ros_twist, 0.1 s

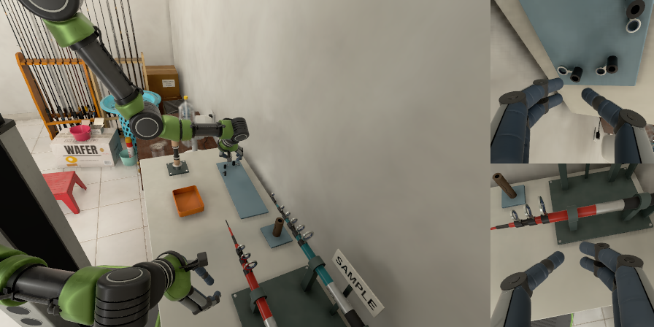R 482 -180 177, 61 16 -78, 28 -96 2, 20, tips 0 -19 145, 12 18 146, -12 17 147. L 516 504 53, 24 44 -86, -97 4 -25, 24, tips 0 21 145, 12 -20 146, -12 -20 146. Base. Camera 512 -446 747, 5 79 -61, 100 0 9

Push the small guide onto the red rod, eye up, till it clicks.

right_twist: {linear: {x: 0.000, y: 0.000, z: 0.000}, angular: {x: 0.00, y: 0.00, z: 0.00}}
right_gripper: {position: 0.020}
right_thumb: {thumb_x: 0.000, thumb_y: 0.000, thumb_z: 0.000}
right_index: {index_x: 0.000, index_y: 0.000, index_z: 0.000}
right_middle: {middle_x: 0.000, middle_y: 0.000, middle_z: 0.000}
left_twist: {linear: {x: 0.007, y: -0.004, z: -0.054}, angular: {x: -0.08, y: -0.04, z: -0.10}}
left_gripper: {position: 0.024}
left_thumb: {thumb_x: 0.000, thumb_y: 0.000, thumb_z: 0.000}
left_index: {index_x: 0.000, index_y: 0.000, index_z: 0.000}
left_middle: {middle_x: 0.000, middle_y: 0.000, middle_z: 0.000}
cmd_vel: {linear: {x: 0.000, y: 0.000}, angular: {z: 0.00}}
